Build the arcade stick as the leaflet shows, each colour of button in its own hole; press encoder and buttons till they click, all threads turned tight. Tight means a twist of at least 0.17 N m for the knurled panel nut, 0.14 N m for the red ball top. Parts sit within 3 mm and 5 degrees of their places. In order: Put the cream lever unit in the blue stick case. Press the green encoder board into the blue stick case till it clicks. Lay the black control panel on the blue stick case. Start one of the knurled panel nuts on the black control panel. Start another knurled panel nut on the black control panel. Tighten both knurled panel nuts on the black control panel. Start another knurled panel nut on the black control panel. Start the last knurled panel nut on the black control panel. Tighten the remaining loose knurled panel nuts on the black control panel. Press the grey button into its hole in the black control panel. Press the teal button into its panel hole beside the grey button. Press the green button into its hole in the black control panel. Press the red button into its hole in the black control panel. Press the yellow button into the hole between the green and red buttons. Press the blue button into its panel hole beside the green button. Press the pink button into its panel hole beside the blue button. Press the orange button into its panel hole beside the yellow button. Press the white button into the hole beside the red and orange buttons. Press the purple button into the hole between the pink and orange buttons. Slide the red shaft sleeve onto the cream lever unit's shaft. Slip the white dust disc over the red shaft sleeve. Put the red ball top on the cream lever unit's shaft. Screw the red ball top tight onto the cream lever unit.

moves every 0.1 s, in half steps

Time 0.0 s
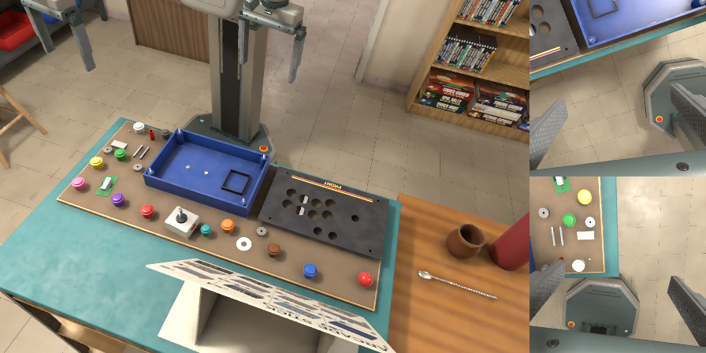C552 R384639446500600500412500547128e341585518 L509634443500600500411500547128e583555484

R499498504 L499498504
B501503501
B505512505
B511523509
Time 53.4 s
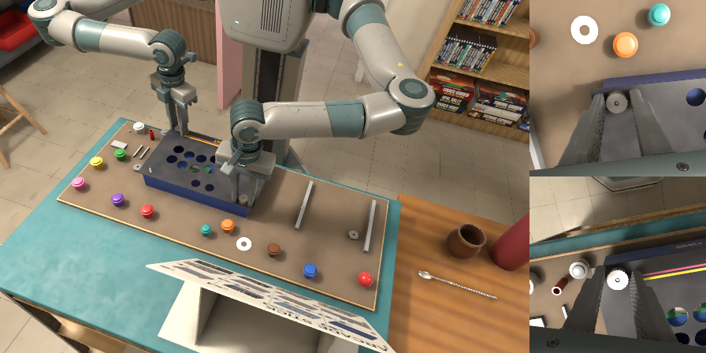C552 R448690441500600500580500440031e370627472 L499690380500600499404500526032e582618399

R500498502500348500500e499480498 L502498500500346500500
R501498502500348500500 L502498500500346500500
R502498500500346500500 L501498502500348500500
R501500502500346500500 L500500502500348500500
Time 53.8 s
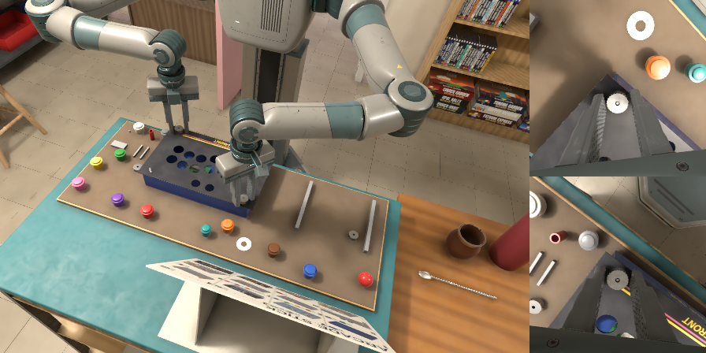C552 R448690441500600500596500530031e370624471 L499690380500600500422500437032e582620399

R501498502500346500500e499482498 L500498502500348500500
R500498502500348500500 L500498502500348500500e494506499
R500498502500348500500 L501498502500348500500
R500498502500348500500e500482498 L501498502500348500500
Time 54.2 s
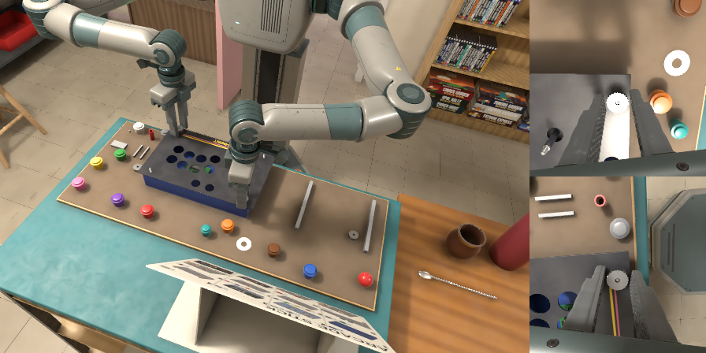C552 R448690441500600500542500591031e369622471 L499690380501600500494500400032e582621399

R502498500500348500500 L501498502500346500500
R502498500500348500500 L501498502498346500500
R501500502500348500500 L501500504498346500500
R500498502500348500500e500482498 L499498504500348500500
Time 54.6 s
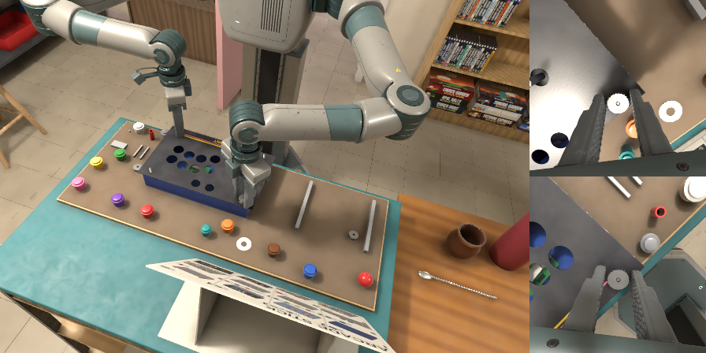C552 R448690441500600500471500596031e369619471 L499690380500600500563500422032e582622399

R500498502500348500500 L500498502500348500500
R500498502500346500500 L500498502500348500500
R501498502500346500500 L500498502500348500500
R501498502500348500500e503484497 L500498502500348500500
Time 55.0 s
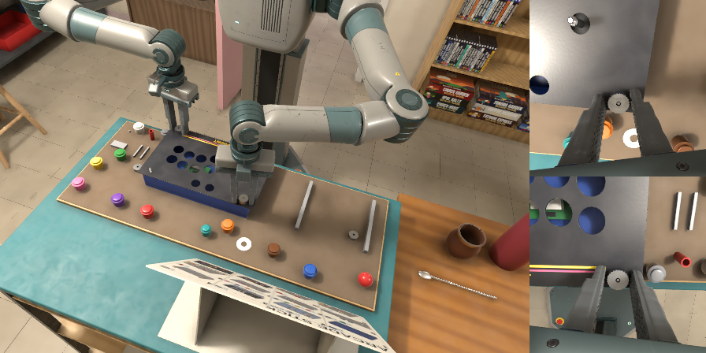C552 R448690441500600500405501532031e369616471 L499690380500600501600500505032e582625399

R501498502500348502500 L501498502500348500500
R500498502500348502500 L501498502500346498500
R500498502500348500500 L501500502500346498500
R500498502500348500500e500482498 L500498502500346498500
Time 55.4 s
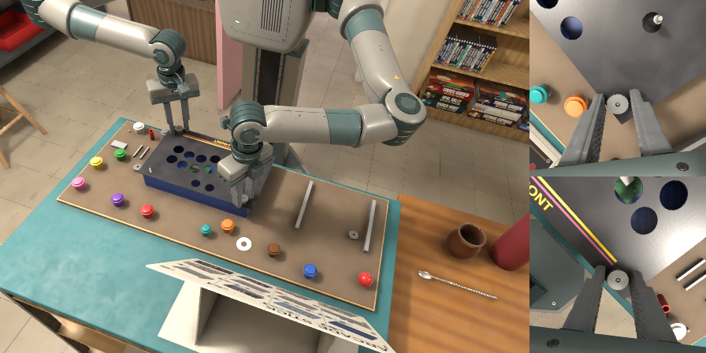C552 R448690441500600500412500452031e369614470 L499690380500600501563500578032e582628400

R500498502500362500493 L500498502498362500493
R501498502500440500500 L501498502498440500500
R501498502500530500486 L501498502500530500492e498494500
R501498502500602500500 L501498502500602500500
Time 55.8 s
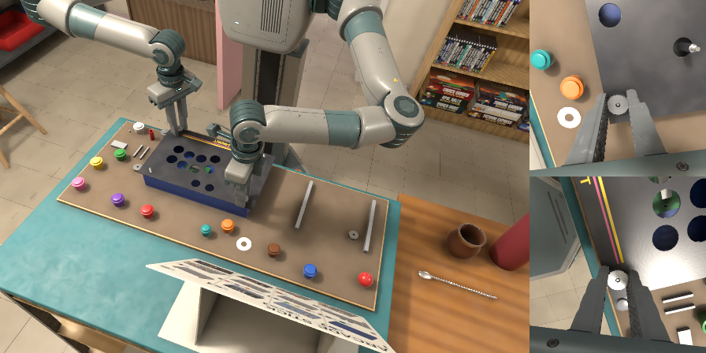C552 R448690441500600500434500425023e369612470 L499690380499600500533500595024e581630400

R501498502500636500500 L501498502500636500500
R501498502500648500500 L502498500500648500500
R501498502500652500491 L502498500500652500500
R501498502500652500500e502516500 L502498500500652500490
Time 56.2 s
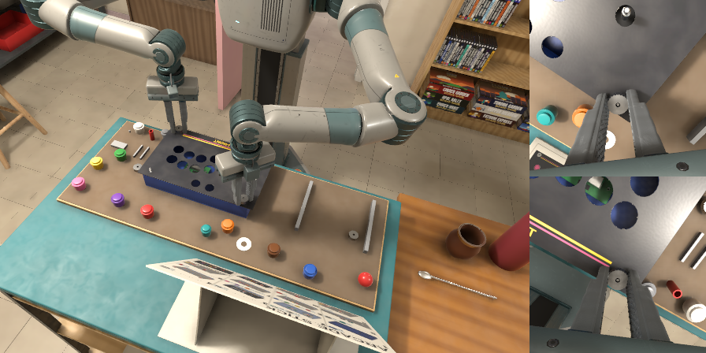C552 R448690441500600500400500502022e369615470 L499690381500600501593500536023e582627400

R501498502500652500500 L500498500500652500500
R501500502500652500500 L500498500500652500500
R501500502500652500500e500512500 L500500500500654500500
R501500502500652500500 L500500500500654502500e497486497
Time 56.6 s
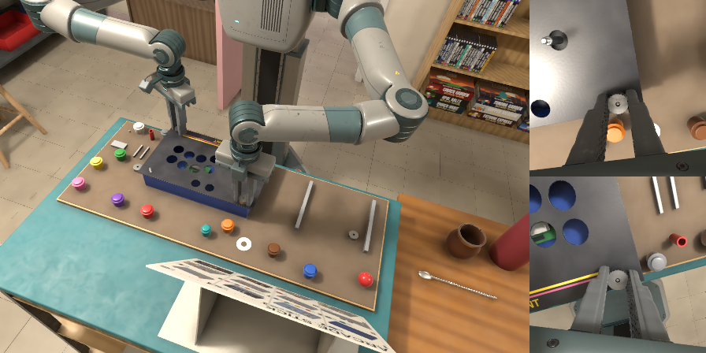C552 R448690441500600500434500575022e369617471 L499690380501600501589500455023e581625399

R501500502500652500500 L500500502500654502500
R501500502500654500500 L498500501500652502500
R501500502500654500500 L498500501500652502500
R501500502500654500500 L498500501500652500500
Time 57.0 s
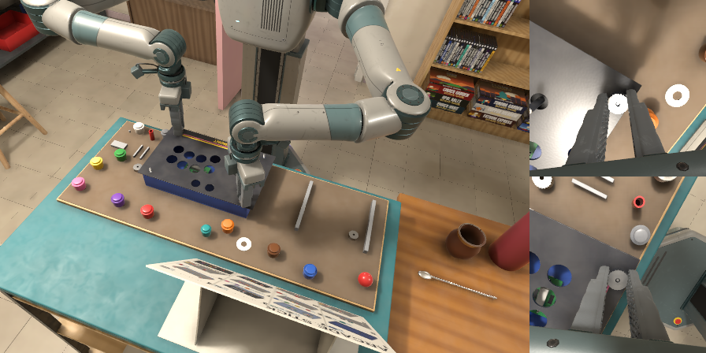C552 R448690441500600500512500599022e369619471 L499690380501600500526500404023e582622399

R501500502500652500500 L498500501500654500500
R501500502500652500500e502520500 L498500501502654500500
R501500502500652500500 L498500501502654500500
R501500502500654500500 L497500503502652500500
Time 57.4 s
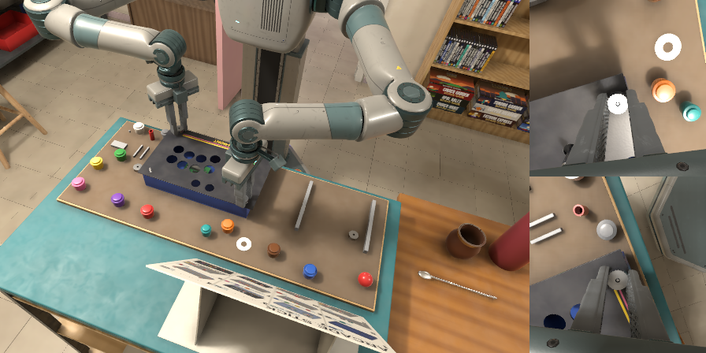C552 R448690441500600500582500558022e369623471 L499690380501600499446500416023e582621399

R501500502500654500500e501520502 L497500503502652500500
R501500502500654500500 L497500503502652500500
R501500502500652500500 L497500503502654500500
R501500502498652500500e501518502 L499500504502654500500
